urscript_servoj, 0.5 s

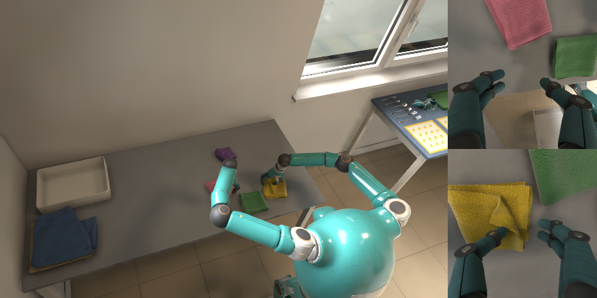R joints 93 17 -88 62 91 -64 -8, 522 80 57, 10 15 -98, 29 94 17, 50, tips 0 -34 145, 12 33 146, -12 33 147. L joints 82 79 -77 94 -83 81 -71, 471 371 158, 0 1 -100, -24 -97 -1, 58, tips 0 38 145, 12 -37 147, -12 -37 147. Torso joints 486. Base. Camera -354 760 1567, 60 -25 -76, -32 -95 7
servoj([1.6243, 0.2891, -1.5374, 1.0874, 1.5944, -1.1233, -0.1359]) # right
rq_move(153) # right
set_thumb([0.000, -0.034, 0.145]) # right
set_index([0.012, 0.033, 0.146]) # right
set_middle([-0.012, 0.033, 0.147]) # right
servoj([1.4328, 1.3827, -1.3463, 1.6456, -1.4464, 1.4187, -1.2442]) # left
rq_move(138) # left
set_thumb([0.000, 0.038, 0.145]) # left
set_index([0.012, -0.037, 0.147]) # left
set_middle([-0.012, -0.037, 0.147]) # left
set_torso([0.486])
set_base([0.000, 0.000, 0.0000])

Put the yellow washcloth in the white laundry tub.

servoj([1.6199, 0.2373, -1.5237, 1.0019, 1.6209, -1.0562, -0.1786]) # right
servoj([1.4346, 1.3850, -1.3452, 1.6479, -1.4461, 1.4194, -1.2434]) # left
set_index([0.012, -0.037, 0.146]) # left
set_middle([-0.012, -0.038, 0.147]) # left
